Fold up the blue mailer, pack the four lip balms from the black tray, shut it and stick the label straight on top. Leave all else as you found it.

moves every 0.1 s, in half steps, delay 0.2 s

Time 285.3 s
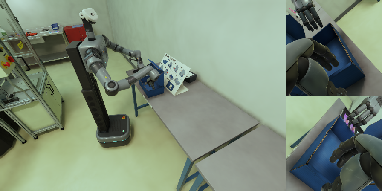C540 R509682502521597509462500593045t517516624i526577625m506577625r485578621e435631432 L482684568504600491462509592048t517484624i526422625m506417629r485422621e404639653

Lm500502498
R501500496499502502500t500499500i500502500m500502500r500501500 L500502506t500503500i500498500m500498499r500497500
R506490471501512512500t500498500r500502500 L494500537502498501500t500504500i500496500m500496500r500496500
R512480447502522520500r500501500 L489498570502494501500t500503500i500498500m500498500r500498500
R515478437503524524500t500497500i500503500m500503500r500503500 L486498583502494501500t500507500i501494500m500494500r499494500
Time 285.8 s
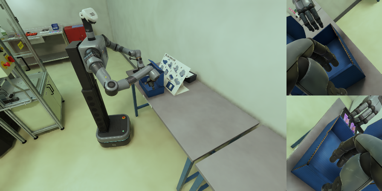C540 R509682500519598508464499593046t517516624i526578625m506578625r485578621e435631432 L481683569503600492462509592048t517485624i526421625m506421625r485421621e405638653

R516478439503526524500m500502500r500502500 L485500585505494503500t500502500i500498500m500498500r500498500
R516474448504528520500t500496500i500504500m500504500r500504500 L487500585505494503500t500507500i501493500m500493500r499493500
R517470456506530513500t500498500i500502500m500502500r500502500 L487500585505494503500t500502500i500498500m500498500r500498499
R515466467508532506500t500496500i500504500m500504500r500504500 L487500585505494503500t500507500i501493500m500493500r499493499
R512462478509534502500i500502500m500502500r500502500e474480474 L485498585505494503500t500502500i500498500m500498500r500498500
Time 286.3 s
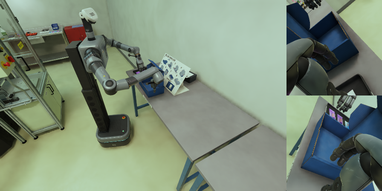C540 R513675485502600509489491599054t517512624i527582625m506582625r484582621e435627429 L478683592502600496457505590061t516492624i527414625m506414625r484414622e393626661

R514460484508536498500t500496500i500504500m500504500r500504500 L485498585505494503500t500507500i501493500m500493500r499493500
R514460484508536498500 L487500579505494503500t500510500i501490500m500490500r499490500e467470507
R514460484508534498500t500496500i500504500m500504500r500504500 L493500548502496501500i501491500r499491500e484484502
R514460484510534497500 L498500515e496494501
R514462484510534497500t500496500i500504500m500503500r500504500 L502500501
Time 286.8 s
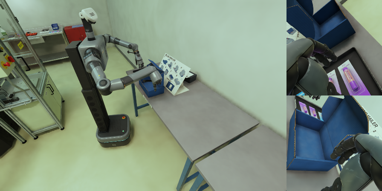C540 R517664479505598517523483596063t517507624i527586625m506587625r484587621e428622423 L474682615501600500451500587082t516503624i528403625m506404625r483404621e383615666

R513460482510536497500t500497500m500503500
R513460482507536496500t500496500i500503499m500504500r500504500
R513462486507532496500
R509476493506518498500 L499500502
R504494499502506499500i500501500
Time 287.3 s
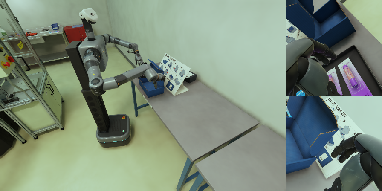C540 R521653474515597521552474581073t516502624i528591625m506592625r483592621e420615417 L474682615500600500451500587088t516505624i528401625m506401625r483401621e383614666

hold
R500502500
hold
R498500499 L499500498
L505518488500498500500
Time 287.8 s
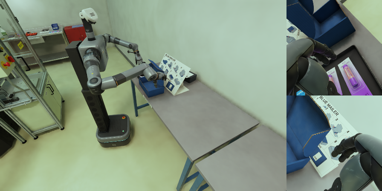C540 R522651474516596522556472578075t516501624i528592625m506593625r483593621e418614416 L474682616500600500451500587088t516505624i528401625m506401625r483401621e383614666

L517548470500496500500
L523568458500496500500
L525570457500496500500
L518562468
L506546484
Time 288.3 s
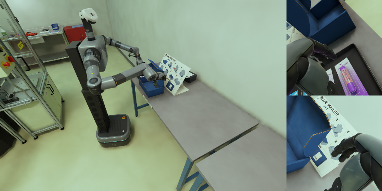C540 R522651474516596522556473578075t516501624i528592625m506593625r483593621e418614416 L478693609500600500449500586088t516505624i528401625m506401625r483401621e387623663

R498498501 L499536496
L499534498
R501500502 L499528498
hold
hold
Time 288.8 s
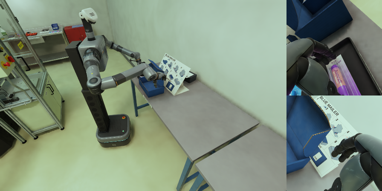C540 R522651474516596522556472578075t516501624i528592625m506593625r483593621e418614416 L479705605500600500449500586088t516505624i528401625m506401625r483401621e390632659

Lt501497500i500503500m500502500r500502500
R498498499 L499500498t501495500i500505500m500504500r500505500
Lm500504500
Lt500496500i500504500m500504500r500505500
Lt500496500i500504500m500505500r500505500
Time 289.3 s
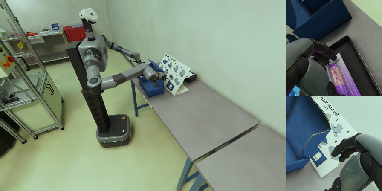C540 R522651474516596522556472578075t516501624i528592625m506593625r483593621e418614416 L480706605500600500448500586081t517502624i528405625m506403625r483404621e390633659

Lt500495500i500504500r500505500
R500500500 Lt500501500i500499500m500505500r500505500
Lt500497500i500501500m500500499
Lt500491501i500504501m500501500
Lt500484501i499508501m500502500
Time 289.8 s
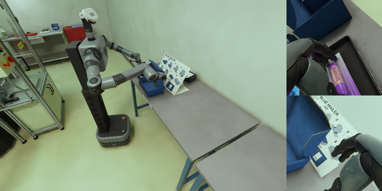C540 R522651474516596522556472578075t516501624i528592625m506593625r483593621e418614416 L480706605500600500448500586076t517500623i528407625m506408625r484411621e390633659

Lm500504500
Li499508500m500505500
Lt501488500
hold
hold
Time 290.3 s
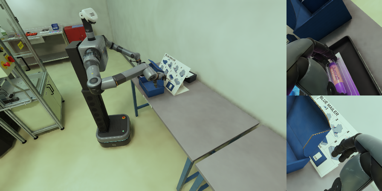C540 R522651474516596522556472578075t516501624i528592625m506593625r483593621e418614416 L480706605500600500448500586073t516497624i528408625m506407625r484412621e390633659

hold
hold
L500498500
hold
L498498501
Lt502488501
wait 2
L500482500
L500460500
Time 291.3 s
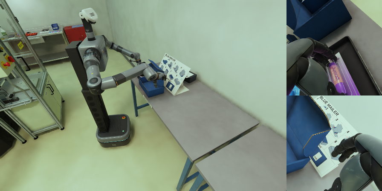C540 R522651474516596522556472578075t516501624i528592625m506593625r483593621e418614416 L479706605500600500448500586073t517497624i528408625m506407625r484412621e390633659

L501438502
L500424500
L500416500
L500420500
L500450500
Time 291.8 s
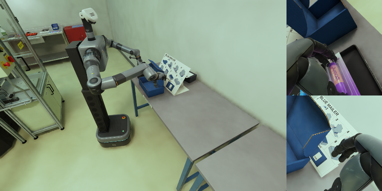C540 R522651474516596522556472578075t516501624i528592625m506593625r483593621e418614416 L480693606501600500448500586073t517497624i528408625m506407625r484412621e389626662

hold
hold
hold
L494500464500484500500
L486500429500470500500
